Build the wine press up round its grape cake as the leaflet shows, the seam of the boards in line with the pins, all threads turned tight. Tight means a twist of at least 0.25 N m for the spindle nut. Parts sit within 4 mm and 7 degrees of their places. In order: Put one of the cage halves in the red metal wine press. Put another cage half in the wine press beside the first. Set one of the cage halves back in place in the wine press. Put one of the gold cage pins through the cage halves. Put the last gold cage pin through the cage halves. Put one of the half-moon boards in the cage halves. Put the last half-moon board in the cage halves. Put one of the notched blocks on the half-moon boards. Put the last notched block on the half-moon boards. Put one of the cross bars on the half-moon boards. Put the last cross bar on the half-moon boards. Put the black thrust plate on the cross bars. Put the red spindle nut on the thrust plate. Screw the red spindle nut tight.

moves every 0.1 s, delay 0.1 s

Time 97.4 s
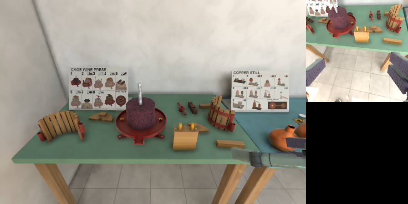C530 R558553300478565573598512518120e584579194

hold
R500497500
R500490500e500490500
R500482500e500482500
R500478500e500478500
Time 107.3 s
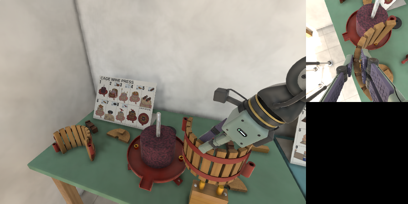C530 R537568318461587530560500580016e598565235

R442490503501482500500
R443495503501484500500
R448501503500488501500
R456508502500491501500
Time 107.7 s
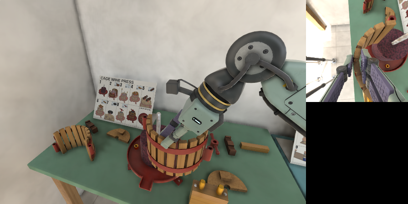C530 R512564319454587518536500593016e597557254

R467515502501495501500e496496519
R478524501501498501500e499503509
R490532502e504512501
R498537505e506518499
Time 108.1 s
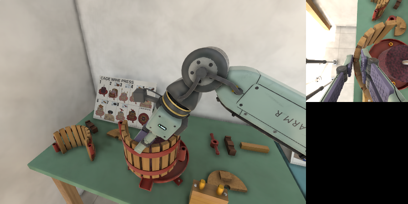C530 R497571320452587514528500596016e595555264

R503540512500500500500e506519500
R507532520e504516504
R510520529e501511510
R512515535e499508513
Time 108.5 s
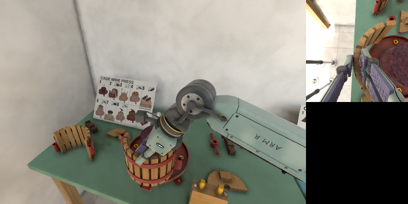C530 R498588325451586513527501596016e596562265

R511517534e499509513
R509517526e499509510
R505513514e500508505
R502508506e501505501
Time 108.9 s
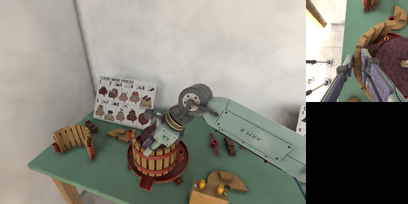C531 R502595339451586513527501596016e596566271

R501503502e501501499
Re501500498
hold
hold
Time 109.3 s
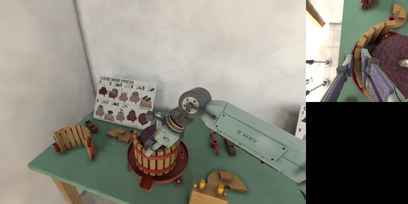C530 R503598340452587513528500596016e596568272

R500498500501500500500
R500499500
R501501500
R502502501
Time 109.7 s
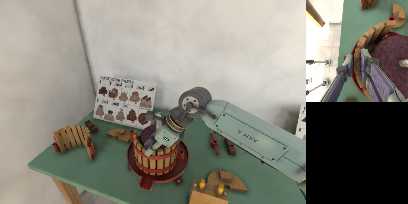C530 R503598340452586514528500596016e596568272

R502502502501499501500
R502501502
R501500502
R501499502
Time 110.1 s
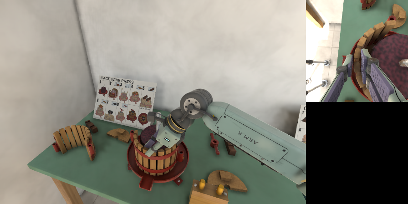C530 R504599341451586514527500596016e596569271

R501500502
R501500503
R501499504
R502499505
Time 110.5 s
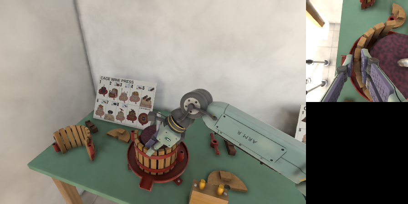C530 R504599342451586514527500596016e596570272

R503500506
R503500506
R502499506
R502499505
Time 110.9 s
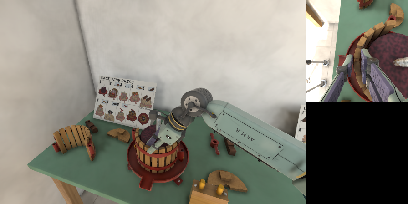C530 R505600345451586514527500596016e596570273

R501500504
R501500503
hold
hold
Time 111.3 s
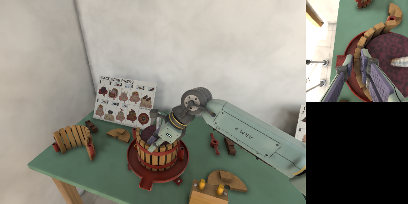C530 R505600347451586514527500596016e595570274

hold
R500500500500500500511
hold
hold
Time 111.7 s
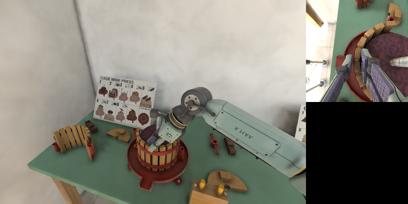C530 R505600347451586514527500596020e595570275

hold
R501497500
R503492499
R506486498
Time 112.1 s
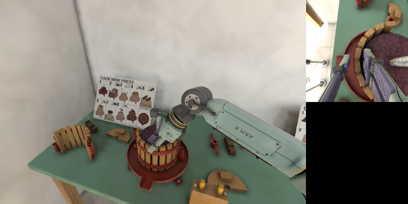C530 R506599347451586514527500596027e595570275

R509479498
R504476500
R494480504
R481486510500500499518
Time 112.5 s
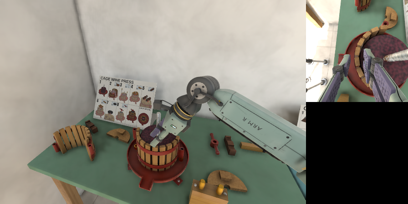C530 R508590347451586514527500596027e595567274

R468493517
R458498523
R452502526500500499500
R450505527
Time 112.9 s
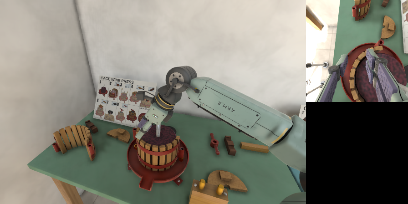C530 R493588355452587513527500596043e588560286

R449507527500501499500
R449508527500501499500
R450508527500500499500
R450508527500500499500
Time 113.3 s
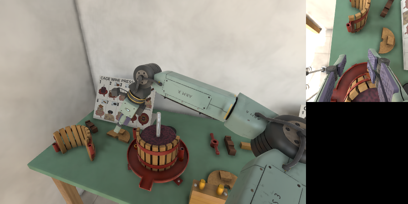C530 R470591367454588512527501596045e573554305

R450509527501500498500
R450508526
R451508526501501499500
R449509527500501499500
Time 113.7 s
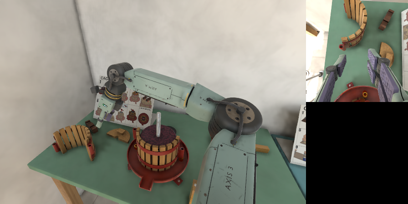C530 R448594378456589512526500597045e553553321

R450509527
R453508525
R461507522501500499500
R471505517
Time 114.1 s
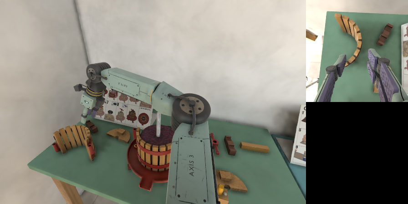C530 R427598389458590511526501596045e529555330

R480504511
R491503506
R497502503
hold
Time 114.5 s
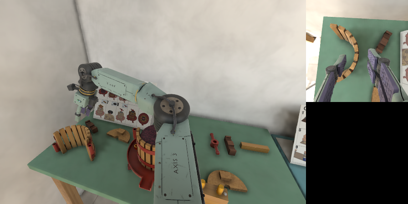C530 R420599393458590511526500597045e517557333

R500500500
hold
R499503500
R498508500
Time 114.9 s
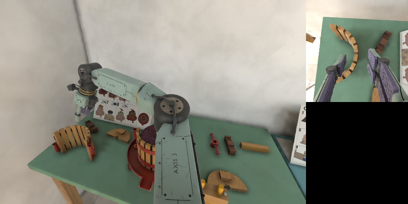C530 R420599393458590512526500596045e517557333

R495517501
R493526502
R492529502
R493527501
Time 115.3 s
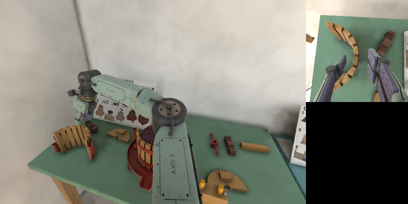C530 R418608394458590512526500596045e516560334

R494520501500500501486
R495515501
R497510501
hold
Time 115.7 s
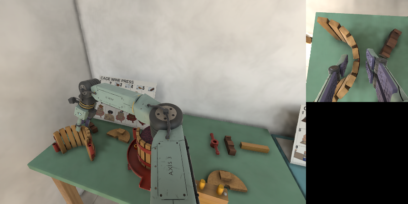C530 R415616395458590511526500596034e515565335

hold
R500500500500500500469
R500500500
hold
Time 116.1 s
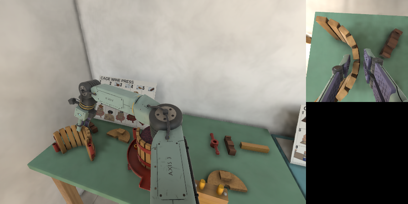C530 R415617395457590511526500596025e514566335

hold
hold
hold
R500499500
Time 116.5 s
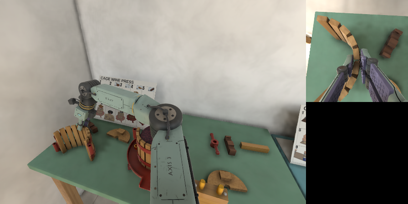C530 R415617395458590512526500596015e514566335

R500495500
R500489500
R500480500
R500475500
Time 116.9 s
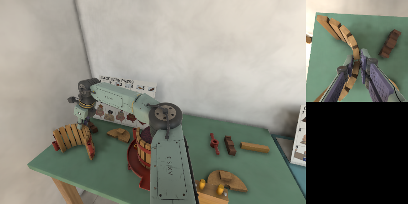C531 R415614395458590512526500597014e514565335

R500476500
R500484499
R500492499
hold
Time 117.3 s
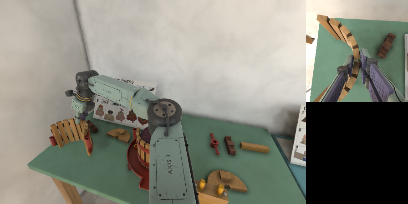C530 R415606394458590512526500596014e513561334

hold
R501499500
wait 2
R502493501
R506488503
R516482509
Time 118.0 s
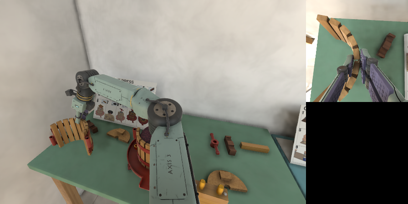C530 R415605395458590512526500596014e513561334

R527481516
R539482522500501500500
R546485526
R551487529
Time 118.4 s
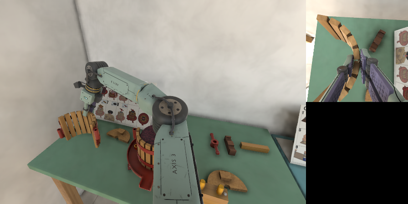C530 R426598401458590512527500596014e517558333

R550489527
R553491526500501500500
R554491523
R554491518
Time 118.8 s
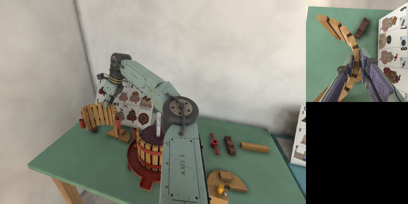C530 R449594413458590512527500596014e524558332

R556491515501501500500
R557491510
R559491506500501500500
R559490501
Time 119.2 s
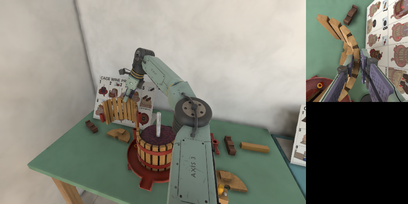C530 R474590420458590514528498596014e532558331

R559491497500501500500
R558491493
R558492491
R556493491
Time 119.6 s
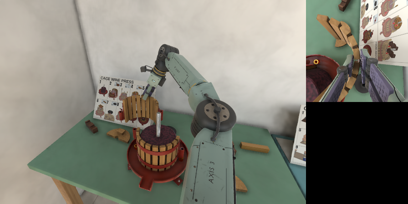C530 R500587419459590515529498596014e545557326

R553496491
R543499493
R531503494
R515509492
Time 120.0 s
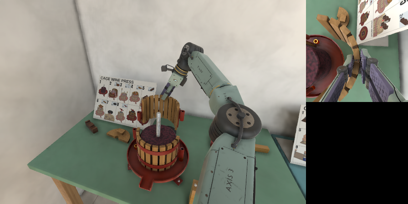C530 R522585416458590515529498596014e555557321

R502513488e521504485
R493512476
R489509463
R489512461
